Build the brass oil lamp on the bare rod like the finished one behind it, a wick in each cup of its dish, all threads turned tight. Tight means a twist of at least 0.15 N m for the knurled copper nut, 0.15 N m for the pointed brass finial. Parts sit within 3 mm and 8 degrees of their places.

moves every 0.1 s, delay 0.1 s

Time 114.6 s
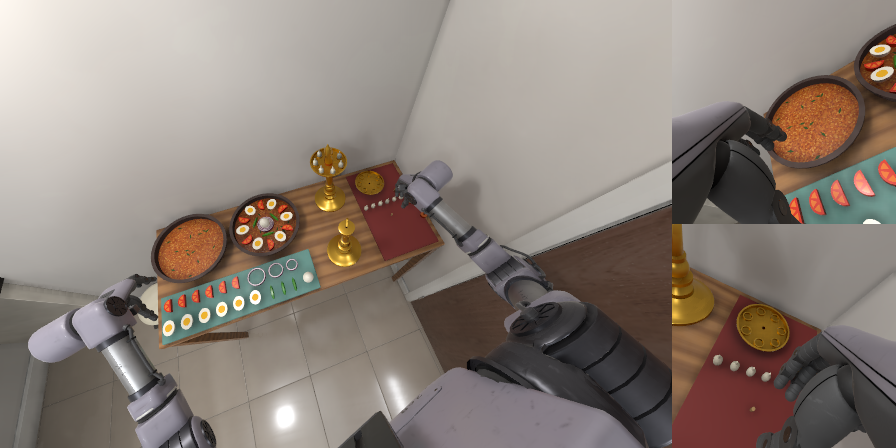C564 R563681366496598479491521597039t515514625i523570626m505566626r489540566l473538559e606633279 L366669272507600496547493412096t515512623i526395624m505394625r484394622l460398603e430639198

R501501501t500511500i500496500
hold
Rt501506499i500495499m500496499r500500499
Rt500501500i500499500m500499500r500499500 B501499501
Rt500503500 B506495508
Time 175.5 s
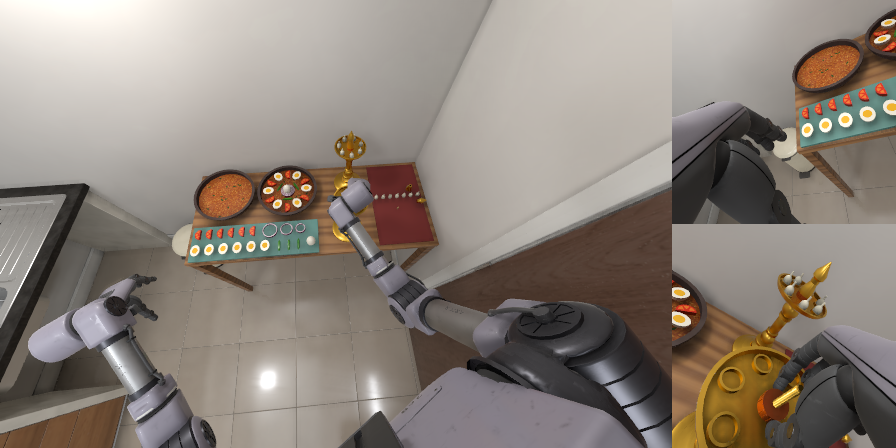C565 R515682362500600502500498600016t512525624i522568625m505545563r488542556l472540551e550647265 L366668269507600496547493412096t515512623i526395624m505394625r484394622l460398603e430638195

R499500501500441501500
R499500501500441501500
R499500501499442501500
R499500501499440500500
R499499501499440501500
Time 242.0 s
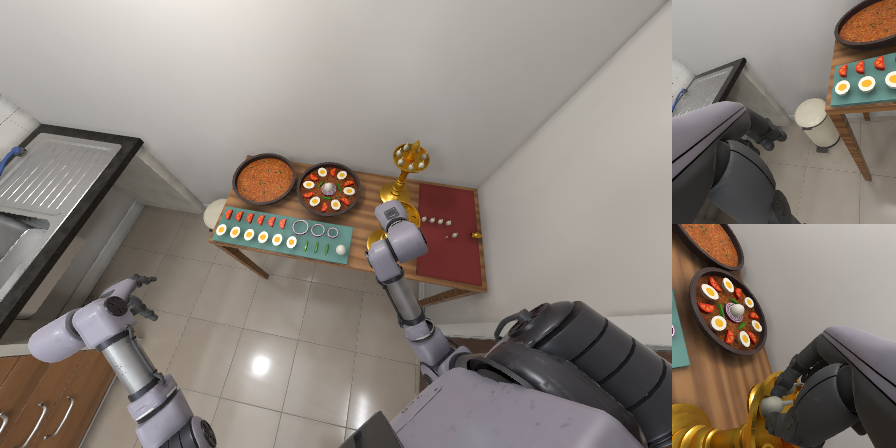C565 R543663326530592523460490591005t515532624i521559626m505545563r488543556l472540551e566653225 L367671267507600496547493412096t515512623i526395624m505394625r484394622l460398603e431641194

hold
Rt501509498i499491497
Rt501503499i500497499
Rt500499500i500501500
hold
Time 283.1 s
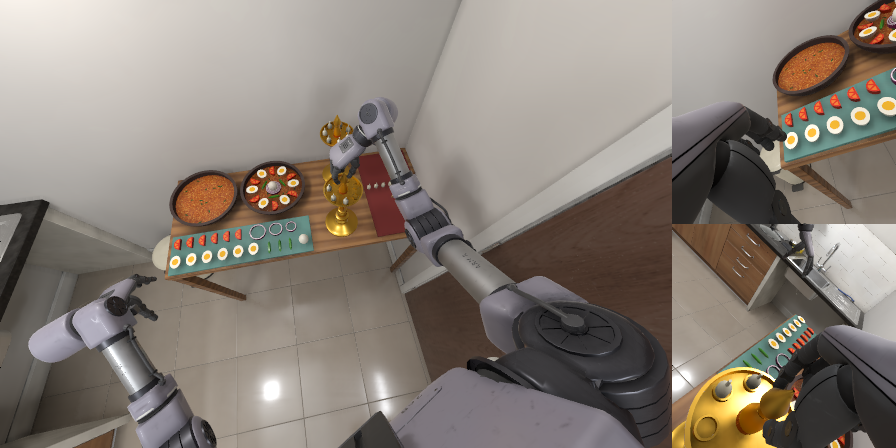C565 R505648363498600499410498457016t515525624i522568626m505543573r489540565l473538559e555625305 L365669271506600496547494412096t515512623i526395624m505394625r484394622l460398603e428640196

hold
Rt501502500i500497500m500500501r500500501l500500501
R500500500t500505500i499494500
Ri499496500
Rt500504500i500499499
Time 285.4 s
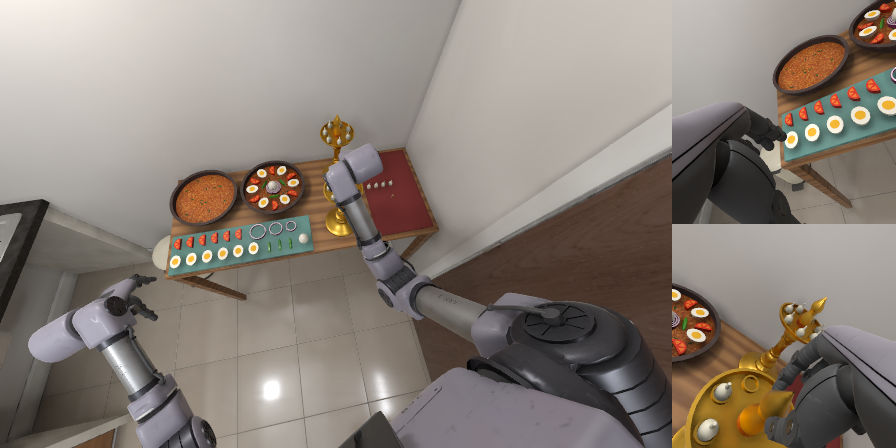C565 R507649362498600502496498600011t514528624i522564626m505544563r488542556l472540552e537643273 L365669270506600496547493412096t515512623i526395624m505394625r484394622l460398603e428640196

R499500499500555498500
R499500499500554499500
R499500499500550499500
R500500500500532499500
R500500500499511499500
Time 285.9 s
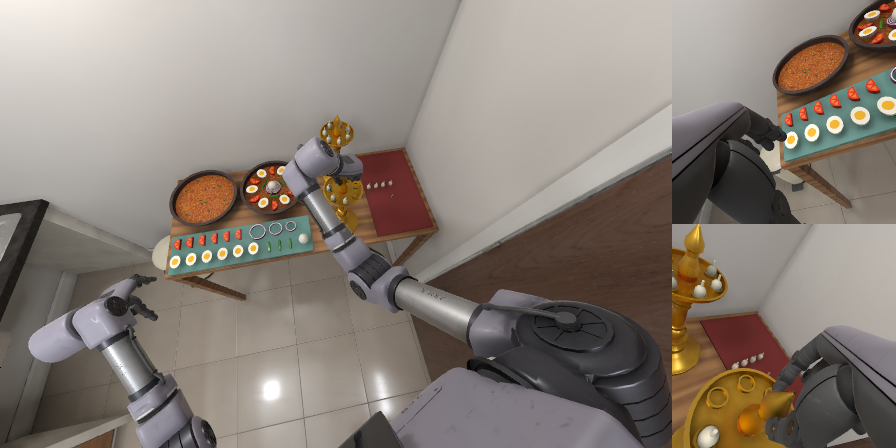C565 R506649361502600502583498556011t513528624i522564626m505544563r488542556l472540551e520632279 L365670270506600496547493412096t515512623i526395624m505394625r484394622l460398603e428640196

R501500500
R501500501500500500500t505519494m500501500r500501500
hold
R500500500500499500500t504514496i499486495
R500500500500494500500t501505499i499495499m500499500r500499500
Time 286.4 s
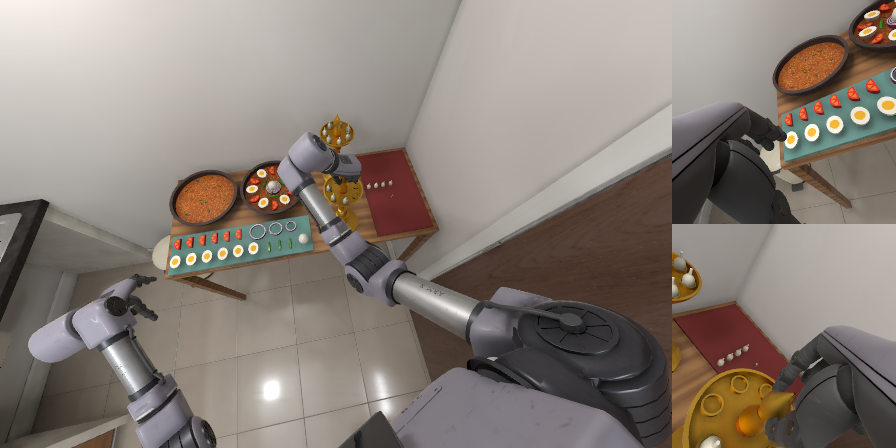C565 R506649361502600502588497548012t513528624i522564625m505545563r488543556l472540551e519630281 L365670270507600496547493412096t515512623i526395624m505394625r484394622l460398603e428640196

R501500501500486500500t500499500i500501500m500499500r500499500
R501500501500469501500
R501500501499452501500i500501500
R502501501500445500500t500500499i500501500
R501500502501443500500t500498500i500502500
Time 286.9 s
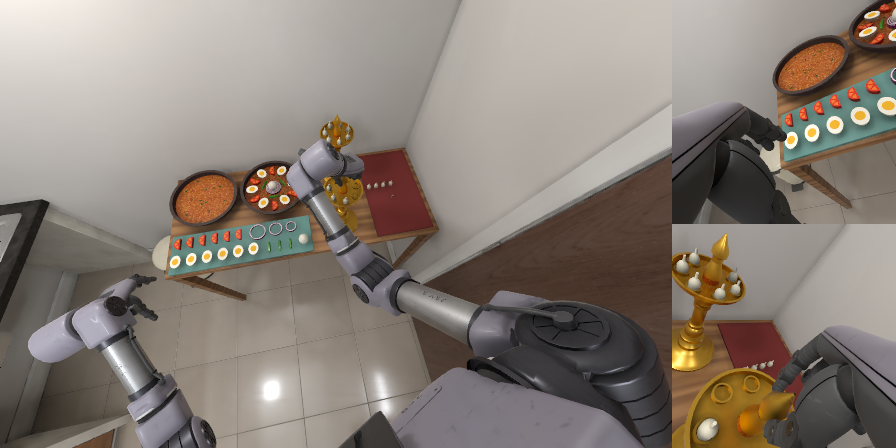C565 R506649361501600501549499587015t514525624i522566626m505544563r488542556l472540551e527639273 L365670270507600496547493412096t515512623i526395624m505394625r484394622l460398603e428640196

R501500502501443500500
R500500502500443501500
R500499502500443501500t501500500i500501500m500499504r500499504l500499503
R499499502500443501500t501501500m500499507r500498506l500499504
R499500501500442501500m500499507r500498506l500499505
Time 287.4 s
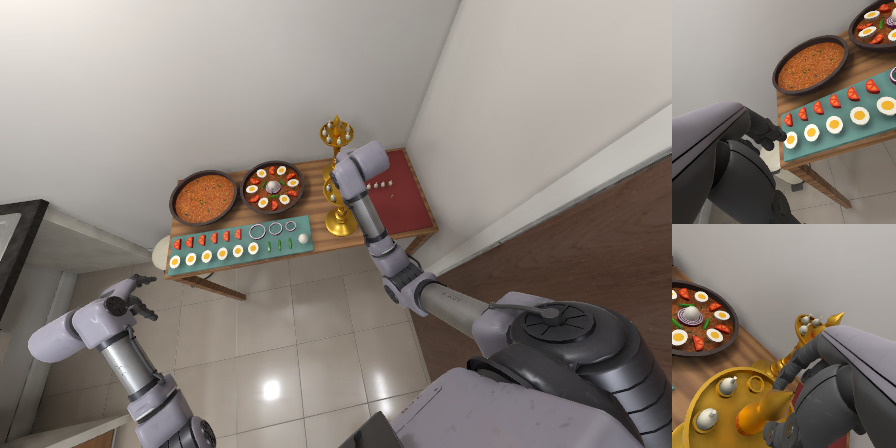C565 R506649362499600502458498591017t514524624i522568626m505544564r488542557l472540552e546643278 L365670270507600496547493412096t515512623i526395624m505394625r484394622l460398603e428640196

R499499501499442501500m500500506r500499506l500499504
R499499500499443501500m500501505l500499504
R499499501499442501500r500500503
R499499501499443501500
R499499500499446501500m500500501r500500501
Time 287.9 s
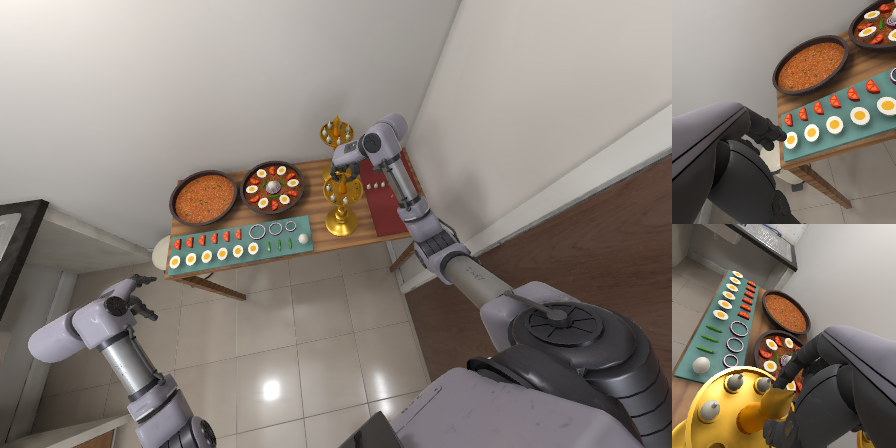C565 R506649363499600501400499506016t514525624i522568626m505544573r489540565l473538559e563633297 L365670270507600496547493412096t515512623i526395624m505394625r484394622l460398603e428640196

R499499499499467501500
R499499499499488500500
hold
hold
Rt501501500i500497500
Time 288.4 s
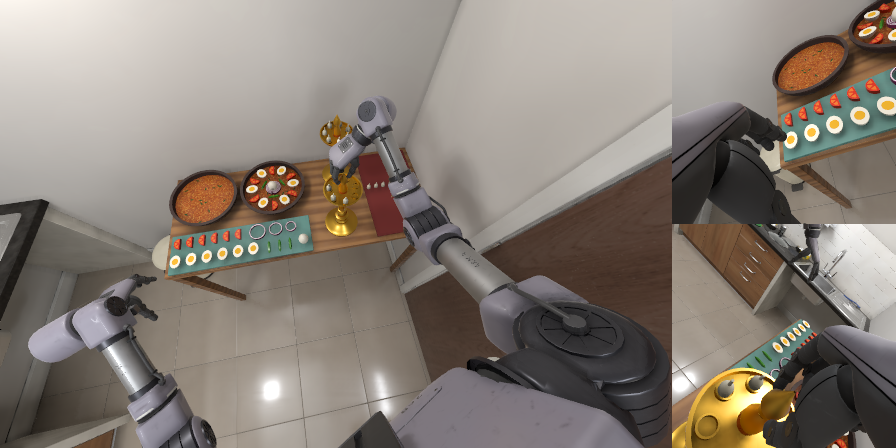C565 R505649362498600499411498455016t514525624i522568626m505544574r489540566l473538559e554624306 L365670270507600496547493412096t515512623i526395624m505394625r484394622l460398603e428640196

Rt501505500i500494500
hold
Rt500504500i500499499
Rt500503499i499493498
Rt501510497i499486496m500500497r500500498l500500498
Rt501517495i498480493r500500497
Rt502518495i499480493m500500497l500500497
R501500501500502500500m500500497r500500497
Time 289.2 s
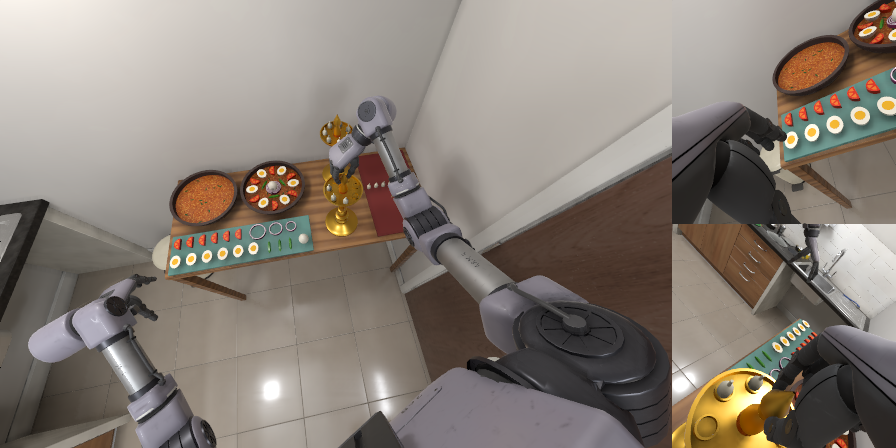C565 R505649362498600499410498456011t514528624i522565626m505544572r489540564l473538557e554624306 L365670270507600496547493412096t515512623i526395624m505394625r484394622l460398603e428640196

R501500501500513500500m500500497r500500497l500500498
R502500501500526500500m500500497l500500498
R502500501500539500500m500500497r500500497l500500498
R502500501500549500500
R502500501501553500500t504517495m500500497r500501497l500501498
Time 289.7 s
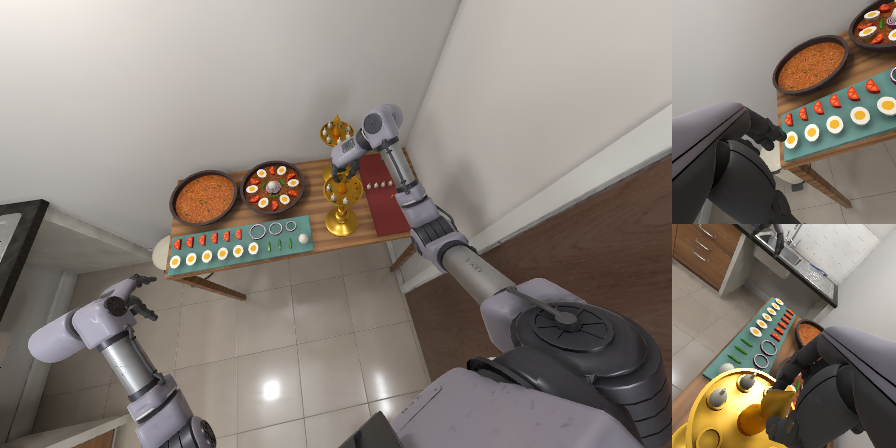C565 R505649362498600499400498491011t513528624i522564626m505544568r489540560l473538555e561630300 L365670270507600496547493412096t515512623i526395624m505394625r484394622l460398603e428640196

R502500500501554500500
R502500500501554500500m500500497r500501498l500501498
R502500500500555500500
R502500500500555499500
R501500499500555499500m500501499r500501499l500501499
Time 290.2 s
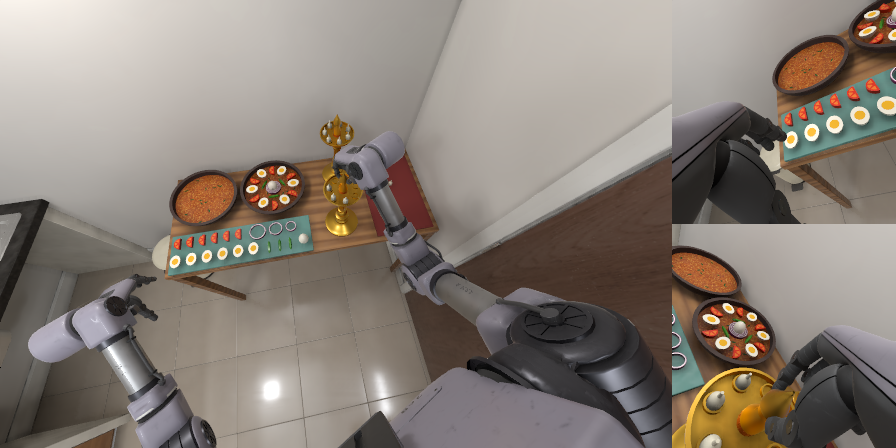C565 R506649362497600501448498585011t514528624i522564626m505544564r488541557l473539552e548643278 L365670270506600496547493412096t515512623i526395624m505394625r484394622l460398603e428640196

R501500499500555499500
R500500499500554498500
R500500499500554498500
R500500499500554498500
R500500499500555499500
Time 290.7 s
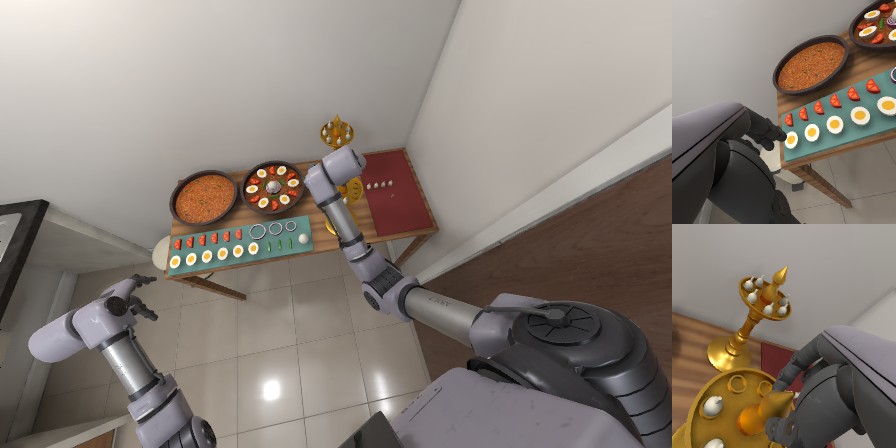C565 R506649361500600502546499589011t513528624i522564626m505545563r488542556l472540551e525637274 L365670270506600496547493412096t515512623i526395624m505394625r484394622l460398603e428640196

R499500499500551499500t505518494r500501500
R500500500500532499500
R501500500500511499500
hold
hold
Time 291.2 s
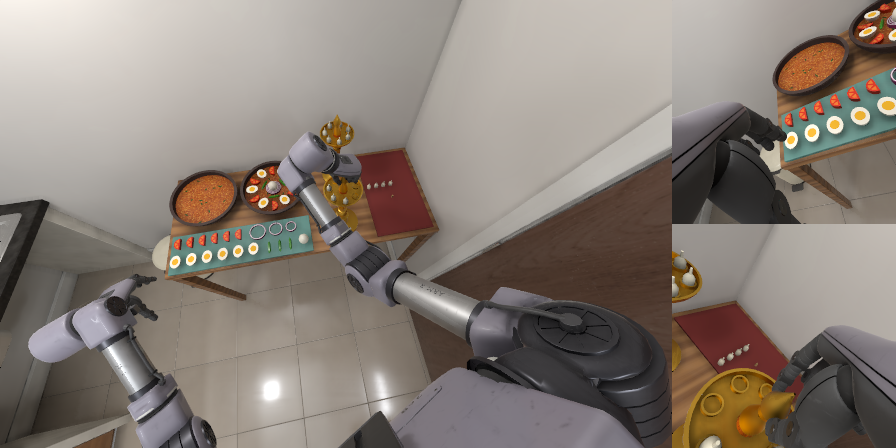C565 R506649361502600501588497548012t514527624i522563625m505545563r488543556l472540551e519630281 L365670270506600496547493412096t515512623i526395624m505394625r484394622l460398603e428640196

R500500501500494500500t504514497i499486496
R500500501500486501500t501505499i499495499
R501500501500469501500t500499500i500501500
R501500501500452500500
R501501501500445500500i500501500
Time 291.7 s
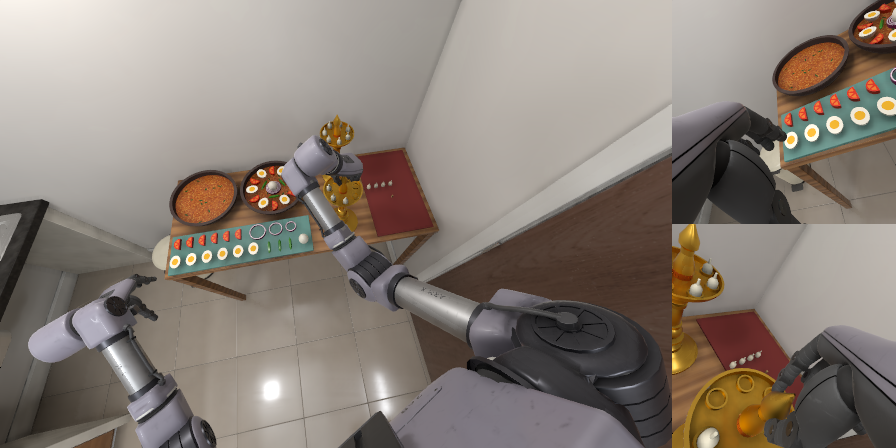C565 R506649361501600501566498575014t514525624i522565626m505545563r488543556l472540551e524637275 L365670270507600496547493412096t515512623i526395624m505394625r484394622l460398603e428640196

R501500502500444500500t500499500i500501500
R501499502501443500500
R501500502501443501500t500499500
R500500502500442501500
R499499502500443501500
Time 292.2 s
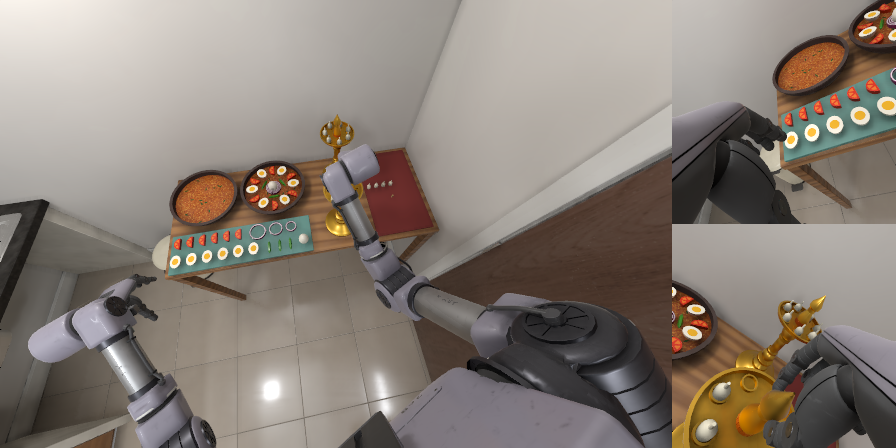C565 R507649362500600502477498597016t514524624i522566626m505545563r488543556l472540551e541643275 L365670270507600496547493412096t515512623i526395624m505394625r484394622l460398603e428640196

R499499501499443501500t500501500
R500500501499443501500i500502500m500499505r500498504l500499503
R499500501499442501500r500499505l500499504
R499499501499444501500m500499505r500498505l500499504
R499499500499444500500t501500500m500500503l500499502
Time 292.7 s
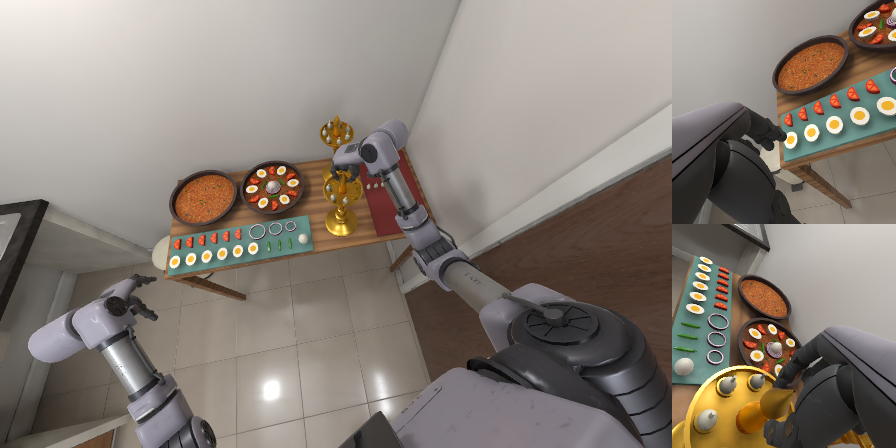C565 R506649363498600501401498515016t514525624i522568626m505544567r488542560l473539554e563633297 L365670270507600496547493412096t515512623i526395624m505394625r484394622l460398603e428640196

R499499500499447500500m500500504r500499503l500499503
R499499500498466501500
R500499500499487501500
R501500499m500500502r500500502l500500501
Rl500500501
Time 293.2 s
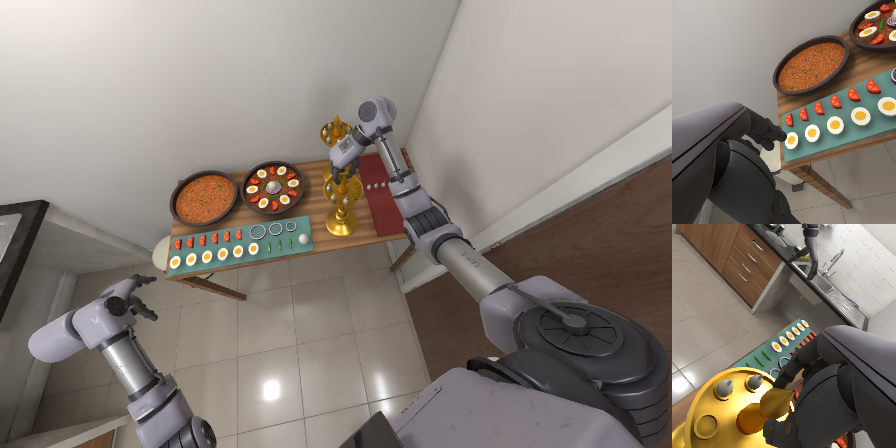C565 R505649363497600499411497455016t515525624i522568626m505544571r489541563l473538557e555624306 L365670270506600496547493412096t515512623i526395624m505394625r484394622l460398603e428640196

Ri500497500m500500503r500500503l500500502
Rt500504501i499494500m500500502
hold
Rt500504500i500499499
Rt500505499i499492498
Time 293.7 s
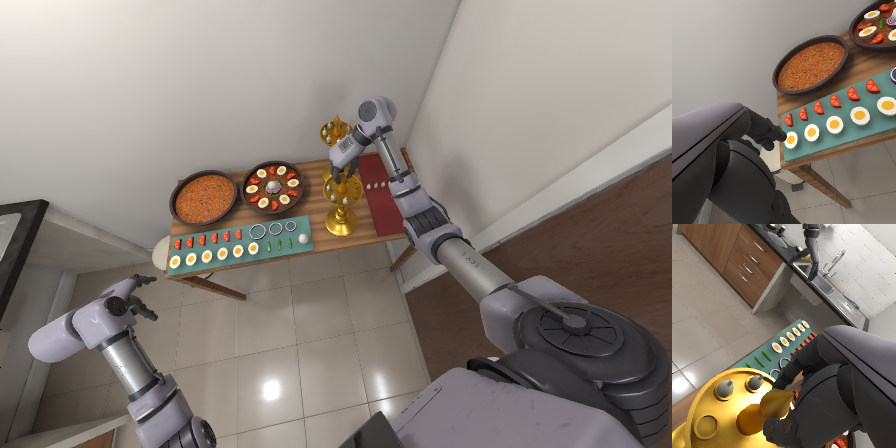C565 R505649363497600499411497455013t515527625i522566626m505543574r489541566l473538559e555624306 L365670270507600496547493412096t515512623i526395624m505394625r484394622l460398603e428640196

Rt501516495i498481494m500500497r500500497l500500498
Rt503525491i498472489
Rt503528489i497470486m500500497r500500497l500500497
R501500501500502500500i497470486m500500497r500500497
R501500501500513499500t505527490m500500497r500500497l500500498
R501500502500526499500m500500497l500500498
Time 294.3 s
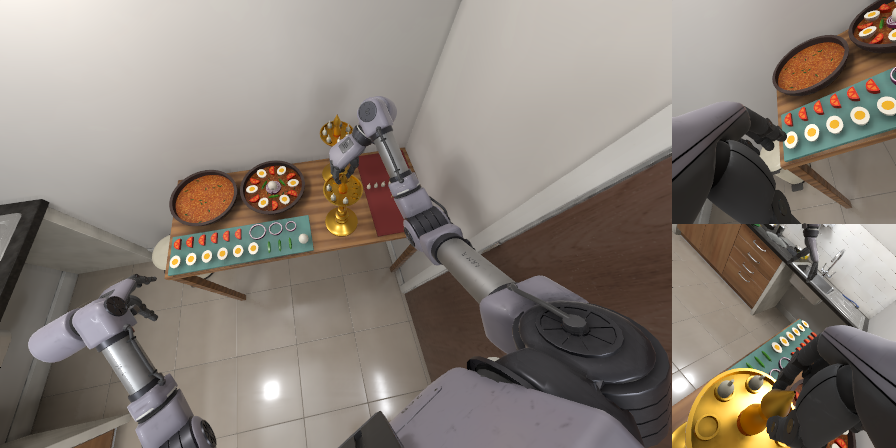C565 R505649362497600499410497457009t512530624i522564626m505544571r489541563l473538557e555624306 L365670270507600496547493412096t515512623i526395624m505394625r484394622l460398603e428640196

R502500502500540500500t507527490i498470487m500500497r500500497l500500498
R502500501501550500500
R502500501501555500500m500500497r500501497l500501498
R502500501501556500500
R502500500501555500500m500500497r500501498l500501498
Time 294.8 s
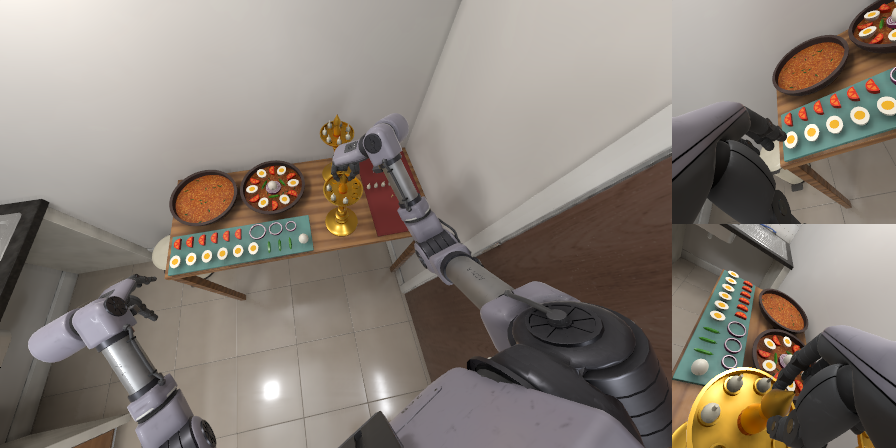C565 R506649362498600500408498540010t513529624i522564626m505544566r488541558l473538554e562639289 L365670270507600496547493412096t515512623i526395624m505394625r484394622l460398603e428640196

R502501500501554500500
R502501500500555500500
R501500500500556499500t507528489m500501499r500501499l500501499
R501500499500556498500
R501501499500554498500
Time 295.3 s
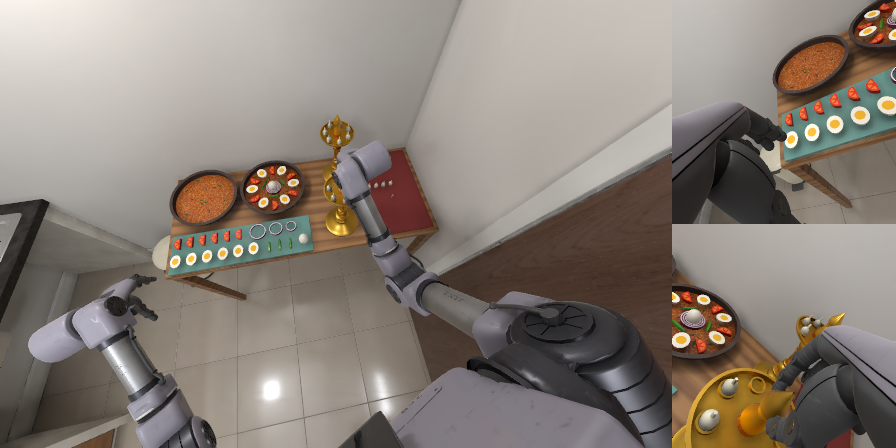C565 R506649362498600502477498597010t513528624i522563626m505544563r488542557l472539552e542643275 L365670270506600496547493412096t515512623i526395624m505394625r484394622l460398603e428640196

R500501499500554499500
R500500499500554499500
R499500499500554499500
R499500499500550499500
R500500499500531499500
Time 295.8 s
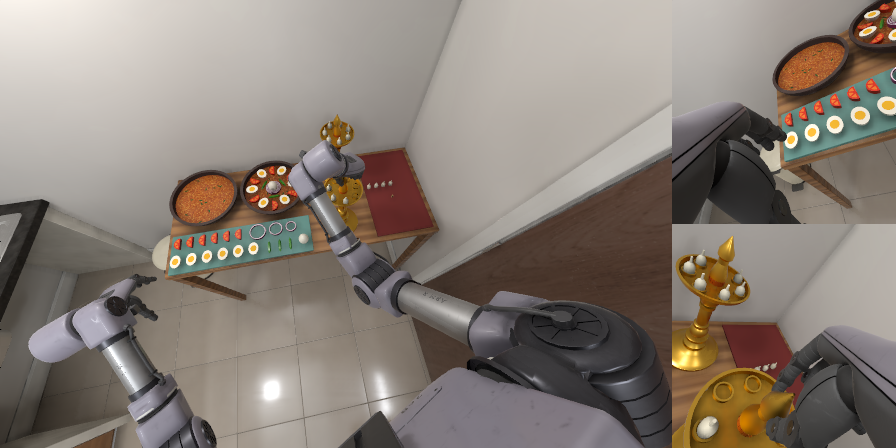C565 R506649361501600502571498570011t512528624i522563626m505545563r488543556l472540551e522635277 L365670270506600496547493412096t515512623i526395624m505394625r484394622l460398603e428640196

R500500500500511499500t509529489i498473487l500500499
hold
hold
R500500501499494500500t506523493i498479492
R500500501499486500500t502508498i499493498
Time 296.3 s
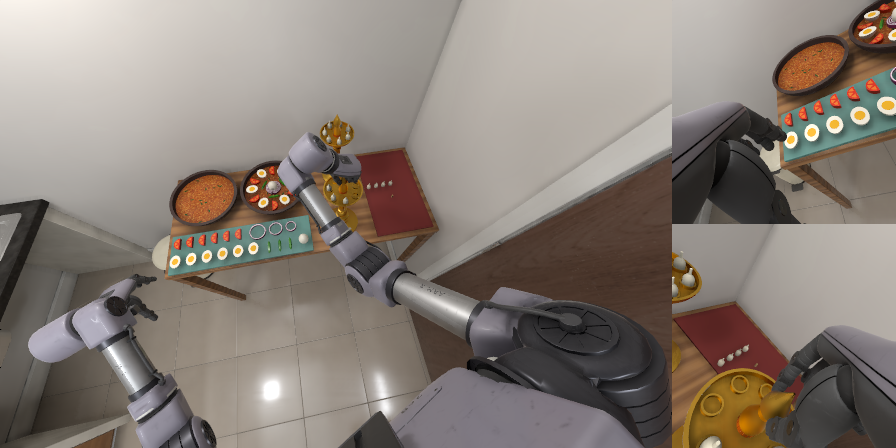C565 R506649361502600502588497548011t513528624i522563626m505545563r488543556l472540551e519630281 L365670270507600496547493412096t515512623i526395624m505394625r484394622l460398603e428640196

R501500501500469501500t499500500i500501500
R501501502500452501500t500499500
R502501501500444500500
R501500501501443500500t500500499i500501500
R501500502501442501500t500498500i500502500
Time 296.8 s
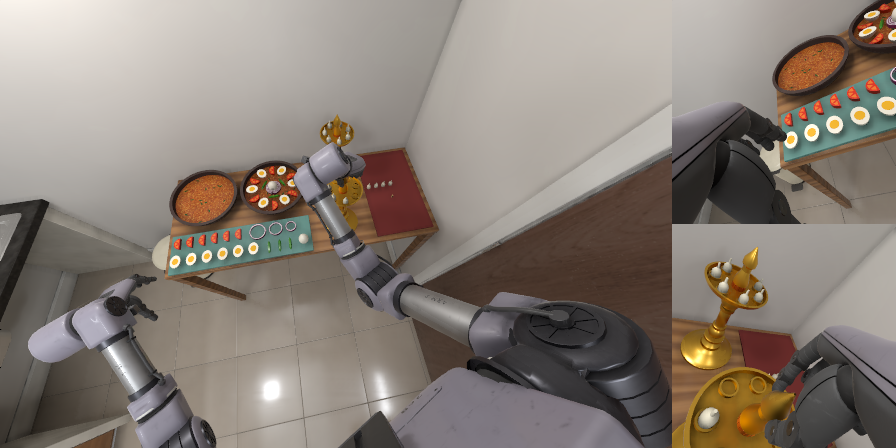C565 R506649362501600501540498591014t513525624i522565626m505545563r488543556l472540550e527639273 L365670270507600496547493412096t515512623i526395624m505394625r484394622l460398603e428640196

R500500502500443501500t500497500i501503500
R500499502500444500500t500497500
R499499502500443501500t501499500m500499504r500499504l500499503
R499500501499443501500t501501500m500499507r500498506l500499504
R499499501499443501500t502502500m500499508r500497507l500499504
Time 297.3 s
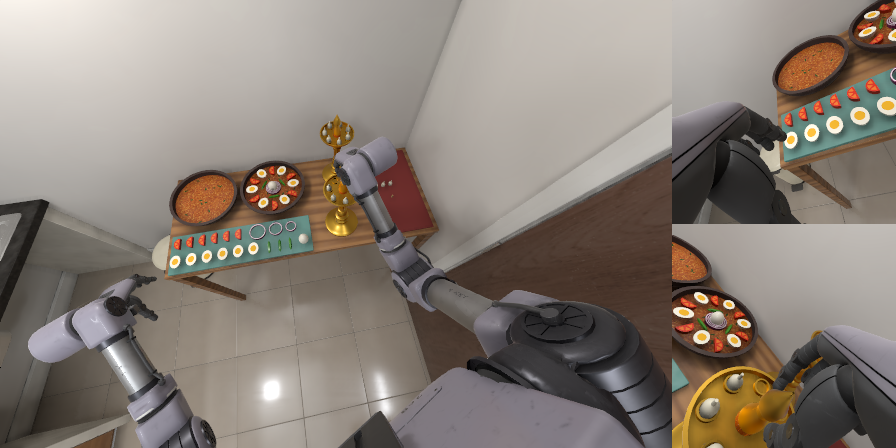C565 R506649363499600502439498579019t513522624i522568626m505544564r488542557l472540551e552643281 L365670270507600496547493412096t515512623i526395624m505394625r484394622l460398603e428640196

R499499501499443501500m500500506r500499505l500499505
R499500501499442501500m500500504r500500504l500499504
R499500500499443501500m500500503r500500503l500499504
R499499500499446501500
R499498500499466501500
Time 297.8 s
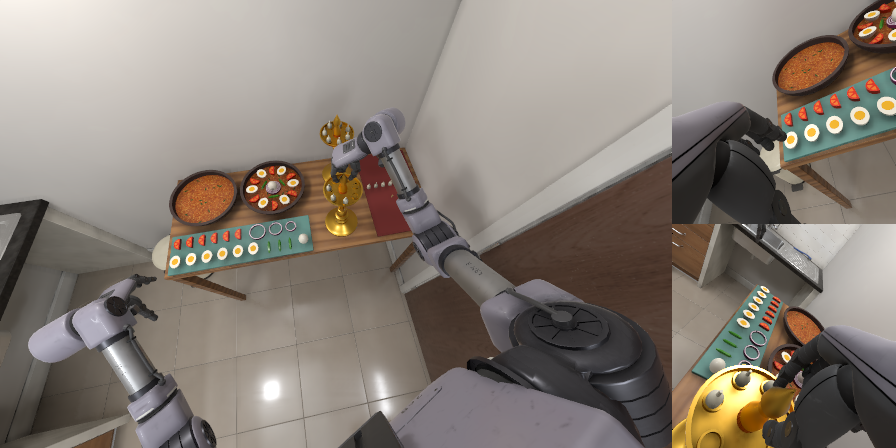C565 R505649363498600501401498484017t515524624i522569626m505543573r489540565l473538558e560630301 L365670270506600496547493412096t515512623i526395624m505394625r484394622l460398603e428640196

hold
hold
hold
Rt500501500i499497499
Rt500504500i499493499
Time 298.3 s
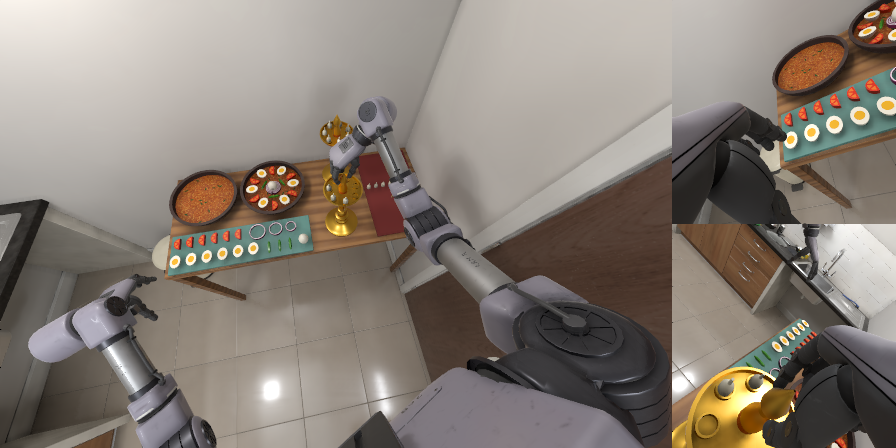C565 R505649363497600499410497456017t515524624i522569626m505543574r489540566l473538559e555624306 L365670270507600496547493412096t515512623i526395624m505394625r484394622l460398603e428640196

Ri499496500
Rt500504500i500499500
Rt500499500i500498499
Rt501509497i499488496m500500499r500500499l500500499
Rt502520494i498477492m500500497r500500497l500500497
Rt503527490i498471488
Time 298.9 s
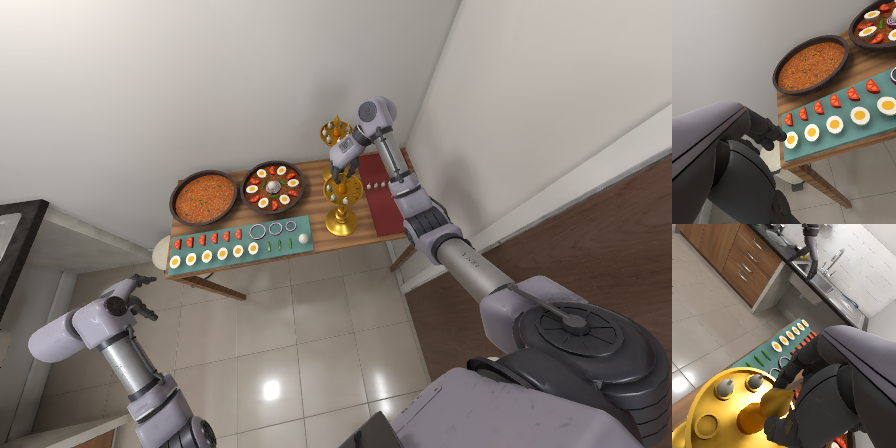C565 R505649363498600499410497456011t515528624i522566625m505543574r489540566l473538559e555624306 L365670270507600496547493412096t515512623i526395624m505394625r484394622l460398603e428640196

R501500500500502500500m500500497r500500497
R501500501500512500500m500500497r500500497l500500498
R501500501500525499500m500500497l500500498
R502500501500539499500m500500497r500500497l500500498
R502500501500550500500m500500497r500501497l500501498
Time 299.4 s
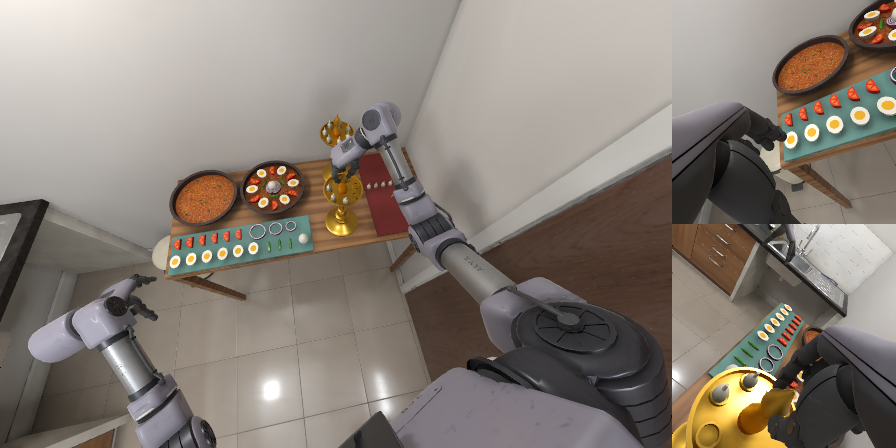C565 R505649363498600499402498481009t512530623i522565625m505543569r489540561l473538555e558627303 L365670270507600496547493412096t515512623i526395624m505394625r484394622l460398603e428640196

R502500501500554500500
R502500500501555500500t507524491m500500497r500501497l500501498
R501500500501554500500
R501500500501554500500
R501500500501555500500t506526491m500501498r500501499l500501499
